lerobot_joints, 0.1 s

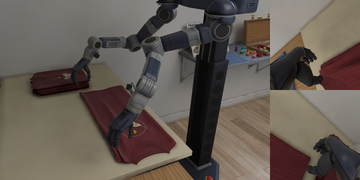R joints 49 48 -64 75 35 -67 13, 593 -295 906, -8 -1 -100, 100 -1 -8, 55, tips 15 12 124, 21 82 125, 4 81 125, -13 81 122, -28 84 109. L joints -24 71 97 73 -44 -61 -63, 596 307 902, -9 -1 -100, -100 0 9, 54, tips 15 -12 124, 21 -81 125, 4 -82 125, -13 -82 122, -28 -84 109. Torso joints 653. Base. Camera 888 1022 1505, -39 -80 -45, -90 44 0
{"right_j1.pos": 49.5, "right_j2.pos": 48.0, "right_j3.pos": -64.3, "right_j4.pos": 75.2, "right_j5.pos": 35.2, "right_j6.pos": -66.6, "right_j7.pos": 13.5, "right_grip.pos": 57, "right_thumb_x.pos": 14.8, "right_thumb_y.pos": 11.8, "right_thumb_z.pos": 124.3, "right_index_x.pos": 20.6, "right_index_y.pos": 81.6, "right_index_z.pos": 125.1, "right_middle_x.pos": 3.9, "right_middle_y.pos": 81.2, "right_middle_z.pos": 125.0, "right_ring_x.pos": -12.8, "right_ring_y.pos": 81.2, "right_ring_z.pos": 122.0, "right_little_x.pos": -27.6, "right_little_y.pos": 83.6, "right_little_z.pos": 109.0, "left_j1.pos": -24.0, "left_j2.pos": 70.7, "left_j3.pos": 97.0, "left_j4.pos": 73.3, "left_j5.pos": -44.0, "left_j6.pos": -60.8, "left_j7.pos": -62.9, "left_grip.pos": 56, "left_thumb_x.pos": 14.9, "left_thumb_y.pos": -12.0, "left_thumb_z.pos": 124.1, "left_index_x.pos": 20.9, "left_index_y.pos": -80.9, "left_index_z.pos": 124.9, "left_middle_x.pos": 3.7, "left_middle_y.pos": -81.6, "left_middle_z.pos": 125.5, "left_ring_x.pos": -12.6, "left_ring_y.pos": -81.5, "left_ring_z.pos": 122.1, "left_little_x.pos": -27.6, "left_little_y.pos": -84.0, "left_little_z.pos": 109.3, "t1.pos": 652.9, "forward.pos": 0.0, "left.pos": 0.0, "turn_left.pos": 0.0}

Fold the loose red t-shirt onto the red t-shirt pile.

{"right_j1.pos": 49.6, "right_j2.pos": 48.0, "right_j3.pos": -64.3, "right_j4.pos": 75.3, "right_j5.pos": 35.3, "right_j6.pos": -66.5, "right_j7.pos": 13.3, "right_grip.pos": 57, "right_thumb_x.pos": 14.8, "right_thumb_y.pos": 11.9, "right_thumb_z.pos": 124.3, "right_index_x.pos": 20.4, "right_index_y.pos": 82.0, "right_index_z.pos": 124.8, "right_middle_x.pos": 3.9, "right_middle_y.pos": 82.0, "right_middle_z.pos": 125.0, "right_ring_x.pos": -12.6, "right_ring_y.pos": 81.3, "right_ring_z.pos": 121.7, "right_little_x.pos": -27.6, "right_little_y.pos": 84.3, "right_little_z.pos": 108.9, "left_j1.pos": -24.3, "left_j2.pos": 70.8, "left_j3.pos": 97.1, "left_j4.pos": 73.6, "left_j5.pos": -44.0, "left_j6.pos": -60.8, "left_j7.pos": -62.9, "left_grip.pos": 56, "left_thumb_x.pos": 14.9, "left_thumb_y.pos": -12.1, "left_thumb_z.pos": 123.8, "left_index_x.pos": 21.3, "left_index_y.pos": -81.3, "left_index_z.pos": 124.6, "left_middle_x.pos": 3.8, "left_middle_y.pos": -82.0, "left_middle_z.pos": 124.9, "left_ring_x.pos": -12.6, "left_ring_y.pos": -81.6, "left_ring_z.pos": 122.1, "left_little_x.pos": -27.1, "left_little_y.pos": -83.8, "left_little_z.pos": 109.1, "t1.pos": 652.9, "forward.pos": -4.6, "left.pos": -24.6, "turn_left.pos": 2.9}
